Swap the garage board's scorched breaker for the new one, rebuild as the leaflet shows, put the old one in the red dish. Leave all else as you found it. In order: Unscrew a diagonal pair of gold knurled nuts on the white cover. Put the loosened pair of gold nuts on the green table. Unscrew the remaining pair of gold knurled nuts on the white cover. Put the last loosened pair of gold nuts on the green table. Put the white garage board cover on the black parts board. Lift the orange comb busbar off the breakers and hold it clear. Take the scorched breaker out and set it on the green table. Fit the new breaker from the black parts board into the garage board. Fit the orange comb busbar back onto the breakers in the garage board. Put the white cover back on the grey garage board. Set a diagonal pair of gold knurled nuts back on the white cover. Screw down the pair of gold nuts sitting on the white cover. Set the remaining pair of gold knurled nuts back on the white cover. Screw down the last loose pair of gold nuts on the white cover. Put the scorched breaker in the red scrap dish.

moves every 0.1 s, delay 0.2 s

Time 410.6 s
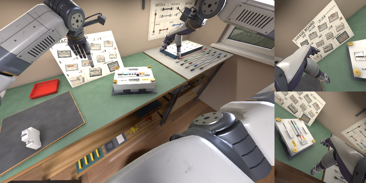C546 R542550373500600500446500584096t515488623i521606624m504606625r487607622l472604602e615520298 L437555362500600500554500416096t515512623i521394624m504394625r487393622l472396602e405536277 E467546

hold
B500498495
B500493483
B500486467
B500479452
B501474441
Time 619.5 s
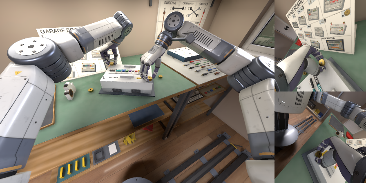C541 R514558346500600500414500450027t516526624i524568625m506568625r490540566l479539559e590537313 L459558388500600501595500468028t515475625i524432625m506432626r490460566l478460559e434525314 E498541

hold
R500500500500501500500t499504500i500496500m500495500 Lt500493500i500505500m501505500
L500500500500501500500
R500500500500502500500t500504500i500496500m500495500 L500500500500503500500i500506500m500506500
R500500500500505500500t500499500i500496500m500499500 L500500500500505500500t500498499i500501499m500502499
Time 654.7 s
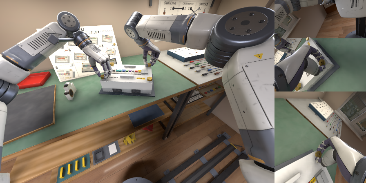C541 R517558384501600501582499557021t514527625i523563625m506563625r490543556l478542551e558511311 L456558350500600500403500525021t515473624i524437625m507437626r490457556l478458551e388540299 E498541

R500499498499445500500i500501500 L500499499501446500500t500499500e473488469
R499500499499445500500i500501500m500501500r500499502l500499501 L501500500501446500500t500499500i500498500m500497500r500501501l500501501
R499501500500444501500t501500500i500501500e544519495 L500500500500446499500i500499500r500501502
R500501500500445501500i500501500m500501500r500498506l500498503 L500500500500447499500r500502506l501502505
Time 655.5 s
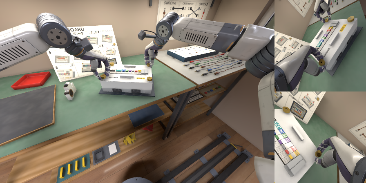C541 R517558384501600500451500587027t515525625i523567625m506567625r490541561l478540554e590524309 L456558350500600500466500406027t516474624i524432625m507432625r490459561l478460555e379527286 E498541

R500501501499446501500 L500500501500446500500l501500502
R500500501500449500500r500500502l500500502 L500500501500450501500r500500502e538477521
R499500500500455500500r500500502 L500500500500455501500m499500500l500500502e537476516
R500500499501461500500l500500502 L501500499500460500500e536472509
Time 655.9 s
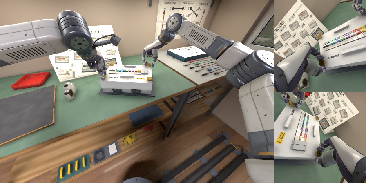C541 R517558384500600500408500539027t515525625i524568625m506568625r490541563l479539557e585534314 L455558350501600500530500405027t515474624i524432625m507432625r490461564l478460557e387519291 E498541

R500500500501474500500r500499501 L501499499500474500500r500499501e525477503
R500500500500488500500r500499501 L500499500500488500500
Ll501501501
hold
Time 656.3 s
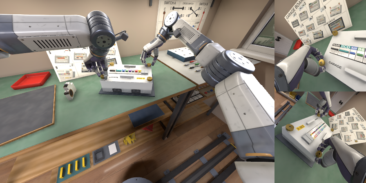C541 R517558384499600500401499484027t515525625i524568625m507568626r490541565l478539559e566534319 L456558350500600501576500435027t515474624i524432625m506432625r490460566l478460559e401509295 E498541

hold
hold
Rt500505500i500496500m500496500 L500500500500501500500t500497500i500504500m500503500e501497498
R500500500500501500500t500507500i500495500m500494500 L500500500500502500500t500496500i500505500m500504500e501494496
R500500500500503500500i500495500m500494500 L500500500500503500500t500496500i500505500m500504500e501493495
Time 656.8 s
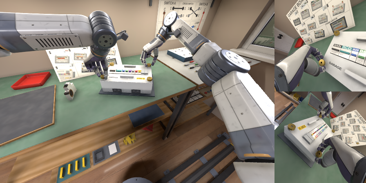C541 R517558384500600500401500484027t515526625i524568625m507568626r490540566l478539560e566534319 L456558350500600500577500436027t515474624i524432625m506432625r490460566l479461560e401509295 E498541

R501500500500505500500t500501499i500495500m500499499 L500500500500505500500t500501500i500506500m500504500e499494494
R501500500500511500500t501506498i500498499m500497498 L500500500500511500500i500506500m500504500e493498493
R500500500500519500500t502511496i499496498m499494497r500500498l501501498 L500500500500519500500t500499500i499501500m501500500
R501500500500534500500t502517495i499494497m499492497r500500497e543499489 L501500499499533500500t500492499i499502499m500501500r500500499l500500499
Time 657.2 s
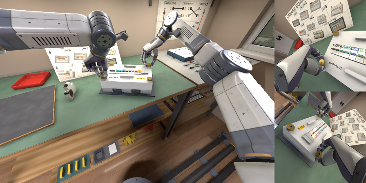C541 R517557384500600500401500489021t514529625i524563626m507565626r490540566l478539560e570534319 L456557351500600500573500431021t515473624i524438626m506437625r490460566l479461560e400506292 E498541

R501500500500547500500t502512497i499495499m499493498l501501497 L501500499499546500500t501487497i499505498m500502499r500500497l500500498e461525486
R500499500501552500500m500494498r500500497 L500500499500552500500t501487496i499507497m500505497l501500497
R500499500501551500500t501511497i498493498m500493497r500500497l500500498 L499501500501551499500t501491498i499507498m500505498r500500497
R500500500500551501500t501513496i498492497m500492497l500500498e514475485 L500500500500551499500t500490498i499507498m500505498r500500497l501499497e470527484
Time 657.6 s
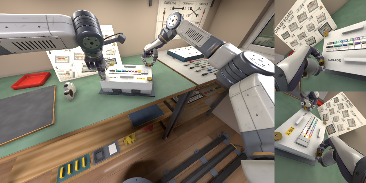C541 R517558384500600500405501532018t515531624i524564625m506564625r490540563l479540557e583534315 L456558350500600499538499408019t515471624i524437626m506436626r490460565l479461559e391511288 E498541

R500500500500551501500t501514496r500500497l500500498 L500500500500551500500t500489497i499508498m500506498
R501499500500551500500t501515496l500501498 L500500500500551500500t500487496i498509497r500500497l500500498
R501500501500551500500t501513497m500493498r500501497l500501498 L500500500500551499500t501487496r500500497l500500498
R501500501500552500500t500510497i499494498m500494498l500501498e470474501 L500500500500552499500l500500498e500538517
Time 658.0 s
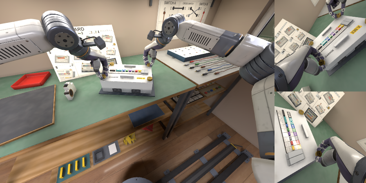C541 R517558384500600500458500591018t515531624i524564625m506564625r490540560l479540554e589522309 L456558350499600500458499409018t515470624i524438626m506437625r491460561l479460555e377526283 E498541

R501500501500554500500t500510497i499494499m500495498r500501498l500501498 L500500500500553500500r499499497l500499498e509539526
R501500501500557500500t500511497r500501498l500501498 L500500501500556500500
R501500500500558500500t500514496m500495498 L500500500500558500500
R502500500500559500500t501516495i499494498r499501499e440499509 L500500500500559500500r500499499l500499499e533502532
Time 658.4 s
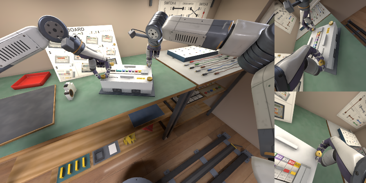C541 R517558384500600500531500595019t515530625i524563625m506563625r490541557l478542552e573513310 L456558350500600500408500462018t515470624i524437626m506437625r490459558l479460553e381539291 E498541

R501500500500545500500m500494498r499502499 L501500500500545500500
R501499499500523500500i499494498 L501500500501523500500
R502500499500506500500 Lr500499499l500499499
hold
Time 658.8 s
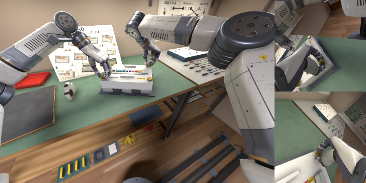C541 R517558384500600500585500552018t514530624i524563625m507563625r490543556l478542551e555514313 L456558350500600500405500530018t515470624i524438626m506437625r490458557l478459551e391540301 E498541

hold
R501500500500500500500
hold
hold
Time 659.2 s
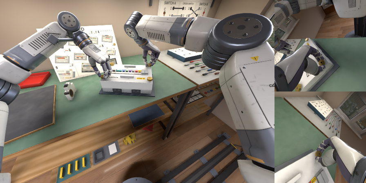C541 R517558384500600501587499550018t515530624i524563625m507563625r490543556l478542551e555514313 L456558350500600500405500532018t515470624i524438626m506437625r490458556l478458551e391540301 E498541

hold
R501500500499496501500t500513497i499495499m500496499 L501500500500497500500t500490497i499507498m500505498
R501500501499489501500t500505499i500498500m500498500 L501500500500490500500t500496499i500502499m500502499
R501500501500472501500t500499500i500501500m500501500 L500500500500474500500t500501500i500499500m500499500
R501500500500456500500t500497500i500503500m500503500 L500499500500457500500t501503500i500496500m500497500
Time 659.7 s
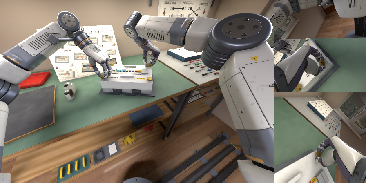C541 R517558384500600500586500551018t515530624i524563625m507563625r490543556l478542551e555514313 L456558350500600500405500531018t515471624i524438626m506437625r490458556l478458551e391540301 E498541

R500500500500447500500t500497500i500504500m500504500e554500491 L500499500500448500500t501503500m500496500e471492470
R500500500499444501500i500503500 L501499500500446500500
R499500499499444501500 L501500500500446500500i500497500r500501502l500501501
R499501499500444501500m500501500r500498502l500499502e542521494 L501500500500446499500r500503503e490482482
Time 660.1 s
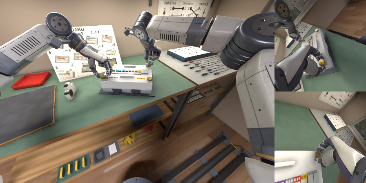C541 R517558384501600500540500591026t515525625i524566625m507566626r490543556l478542551e576514310 L455558351499600500405499469025t515474624i524434625m507433625r490458556l478458551e379538290 E498541

R499500500501445501500i500501500r500499504 L500500500500447499500r500502506l501502505
R500499500501446501500r500498507l501498506 L500500500500447500500l501501503
R500499500500447501500l501499503 L500500500500448500500r500500503l501502506
R500500501500447501500r500499503l501498504e500526510 L501500501500447500500r500500502l500501504e522474513
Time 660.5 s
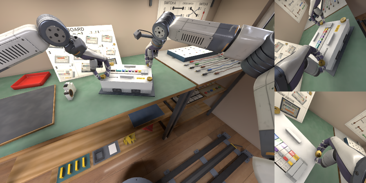C541 R517558384501600500465501594027t515525625i524567625m507567626r490542558l478541553e589523309 L456558350500600499452499412027t515474624i524432625m507432625r490460560l478460554e378530285 E498541

R500500501500446501500t500501500r500500502l501499503 L500500501500447500500r500500502l500501504
R500500500500446501500r500500502 L500499500500446500500r500500502
R499501500500451501500r500500502l500500502 L500500500500451501500r500500502e537477520
R499500501501457501500r500500502 L501501500500456501500r500500502e538471513
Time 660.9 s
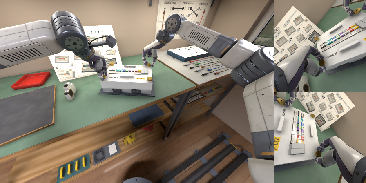C541 R517558384501600500415501553027t515525625i524568625m507567626r490541563l479539557e587531313 L456558350500600500515500401028t515474624i524432625m507432625r490460563l478461558e385522289 E498541

R499500500501462500500l500500501 L500500500499462501500e536466505
R500500499500476500500 L500499499500476500500
L500499500
R501499501500499499500
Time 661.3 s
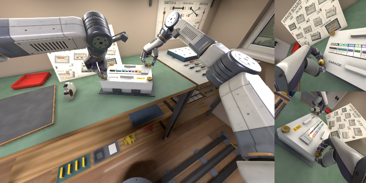C541 R516558384499600500401499487027t515526625i524568625m507567626r490541566l478539559e567534319 L456558350500600500574500433028t515475624i524432625m507432625r490460566l478461559e401509295 E498541

L500500500499500500500
hold
L500500500500500500500
R500501500t500507500i500495500m500494500 Lt500496500i500505500m500504500e501495497
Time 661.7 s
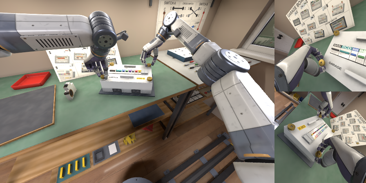C541 R517558384500600500401500484027t515526625i524568625m507567626r490541566l479539559e566534319 L456558350500600500577500436028t515475624i524432625m507432625r490460566l478461559e401509295 E498541

R500501500500501500500 L500500500500501500500
R500500500500502500500i500495500m500494500 L500499500500502500500i500506500m500504500e501492495
R500500500500503500500t500501499m500499499 L500500500500503500500t499501500i500506500m500505500e500492494
R500501500500507500500t500508498i499497499m499495498 L500500500500507500500i500506500m500499500e496495493
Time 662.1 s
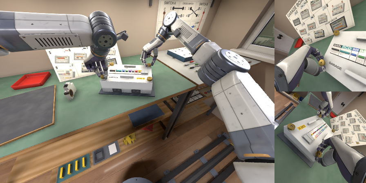C541 R516558384500600500401500485020t515529625i524564626m507564626r490541566l479539559e566534319 L456558350500600500576500435022t516472624i524436626m507435625r490460566l478461559e402507294 E498541

R500501500500514500500t501514496i499495499m499493497r500500497l501500498 L501500500500514500500t500497499i499502499m500501499
R501500500500526500500t502519495i498494498m499492497 L501500499500527500500t501490498i499503498m500502499r500499499l501499499
R501500500501541500500t502513497i499496499m500494498r500500497l501500497e548496486 L501500499500541500500t501485497i498506498m499506498r500500497l501500497
R500500500501550500500t501513496i499495498r500500497l501500497 L500500499500550500500t500490498i499506498m500505498
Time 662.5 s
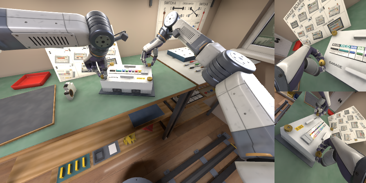C541 R517558384500600500400500495019t515529625i524563625m506563626r490541565l479539559e571534319 L456558351500600500569500428021t515473624i525438626m507436625r490460566l478461559e400506292 E498541

R500500500500552501500t501514496i499493498m500493497 L500500500500552500500t500492498m500505498r500500497l501500497
R500500500500551501500t501515496m500492497r500500497l500500498e520477484 L499500500500551500500t500491498i499508498m500506498r500500497l501500498
R500500500500551501500t501516495r500501497l500500498 L499500500500550499500t500489497i499508498r500500497l500500498
R500500500500551501500t501514496i499494498m500493497l500500498 L500500500500550499500t501487496m500507497r500500497l500500498
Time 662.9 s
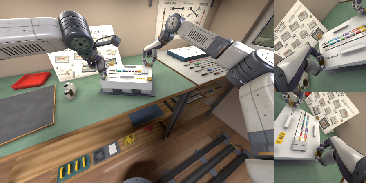C541 R517558384500600500423500563018t515530625i524563625m506563626r490541561l479539555e590529311 L456558350499600500502500400019t516471624i524437626m506436625r490460562l479461556e382518284 E498541

R500500501500551500500t501515496i499493498m499492497r500501497l500501498e484471495 L500500500500550500500i498508497r500500497l500500498
R500500501500552500500t501514496i499494498 L500500501500552500500l500499498e496535512
R500500501500553500500t501512497i499495499m500494498r500501498l500501499 L500500501500553500500t500489497i498507498m500506498r499499498l500499498e504541522
R500500501500555500500l500501499 L499501501500555500500t499490497i499506498m500505498
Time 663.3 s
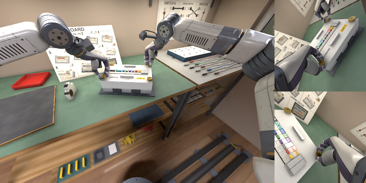C541 R517558384500600500475500597018t515531625i524563625m506563626r490541558l479539553e587520308 L456558350499600500443499418018t516470624i524438626m506436625r491460559l479461554e377527283 E498541

R501500501500557500500r500501499 L500500501500557500500t499488496m500505498l500499499
R501500501500559500500t502514496l500501499e441495509 L500500501500559500500t498487496i499507497m500506498r500499499
R500500501500555500500t502516495i498494498m499493497l500501499 L500501501500555500500i499507498l500499499e534501531
R500500500500534500500t502517495i498494498 L501500500500535500500r500498499l500499499
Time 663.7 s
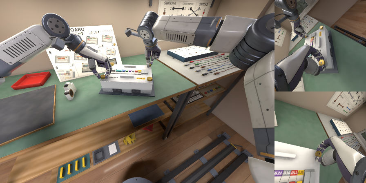C541 R517558384499600500559500581018t515530625i524563625m507563626r490542556l478541552e564512312 L456558350500600500400500492018t517471624i524438625m507437625r490459557l479459552e385540296 E498541

R501500500500513500500
Rt502514496 L501500500
Rt502516495
Lt498488497
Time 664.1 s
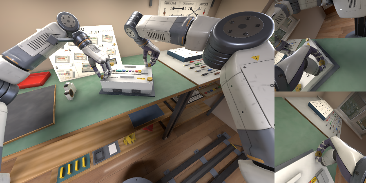C541 R516558384500600501587500550018t515530625i523563625m506563626r490543556l478542551e555513313 L456558350501600500405501533018t517471624i524438625m507437625r490458556l478458551e390540301 E498541

R501500500499497500500t501508498i500497499m500497499 L501500500500498501500t499494499i499503499m500503499
R501500500499494500500t500499500i500501500m500501500 L501500500500495501500t500501500i500499500m500499500
R501500501500481501500t500498500i500503500m500503500 L500500500500481501500t500502500i500497500m500497500
R500500501500462501500t499496500i500505500m500505500 L500500501500462501500t500503500i500497500m500496500e475495477
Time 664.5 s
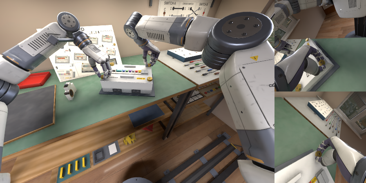C541 R517558384501600500585499552019t516529625i524563625m506563626r490543556l478542551e555513313 L456558350501600500405501531019t517471624i524438625m507437625r490457556l478458551e390540300 E498541

R500500499499449500500t499497500i500504500m500505500e552498491 L500500500500450501500i500498500
R500500498500445500500i500502500m500503500 L501499499500446500500t500500499m500499500
R500500499500444501500t500499500r500499502l500499501e552511492 L501500499500446499500t500499500
R499501500500445501500r500499504l500499504 L500500500500446499500t499500500i500497500r500501502l500502504
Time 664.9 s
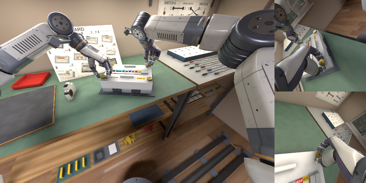C541 R517558384501600500547500588028t515525625i524568625m506568626r490543556l478542551e573513310 L456558351499600500403499477026t516474624i524435625m507433625r490457556l478458551e380537290 E498541

R499500500500446501500t500500499l500499503 L500500500500447500500r500502506l500501503
R500500500500446501500t500501499r500499506l501499505 L500499500500447500500i499498500m500499500r500500505l501502506e504477495
R501499501500447501500l501500503 L501500500500448500500r500501503l501500503
R500499501500447501500r500499505l500500503 L501500501501448500500r500500502l500500503
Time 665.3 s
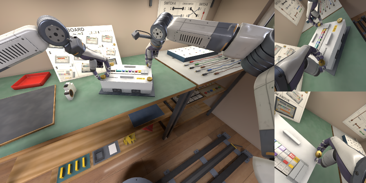C541 R516558384501600500473501596029t515525625i524568625m506568626r490542560l478540554e588522309 L456558350499600500446499416026t516474624i524432626m507433625r490459560l478460554e377530285 E498541

R500500501500447501500r500500502l500500502 L500500501500447500500r500500502l500500502e527473516
R500501500500446501500r500500502 L500500501500446500500r500500502
R500501500501448501500 L500500500500448500500r500500502
R499501500501454500500l501500501 L500500500500454500500r500500502l500500501e536479518
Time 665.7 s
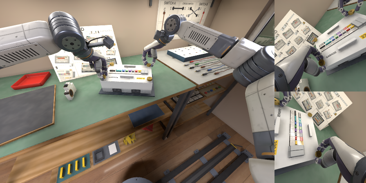C541 R517558384500600499414501552028t515525624i524568625m506568626r490540565l478540558e586533314 L456558350500600500517500401027t516474624i524432626m507432625r490459563l478460558e387519290 E498541

R499500501500459500500 L500500500499459500500r500500502e537471510
R499499500500470500500 L500500500499470501500e530473503
Rl500499501 L500499499500485501500r500501501
R501500500501497499500 Ll501501501
